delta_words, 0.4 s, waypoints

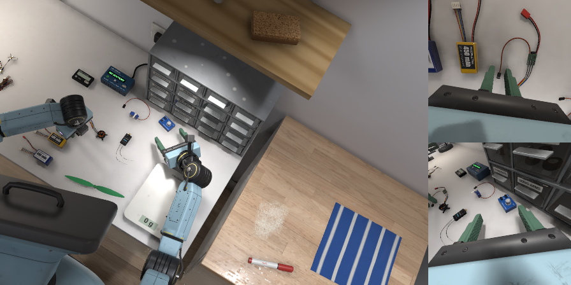R 101 1433 616, -39 48 78, 90 1 44, 78. L -209 1465 627, -8 99 10, 65 -2 76, 22. Camera 1479, 16 91 38, 98 -17 0

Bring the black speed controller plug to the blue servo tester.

R down 18 away 20 tipaway 0 L down 3 tipaway 0 close 1
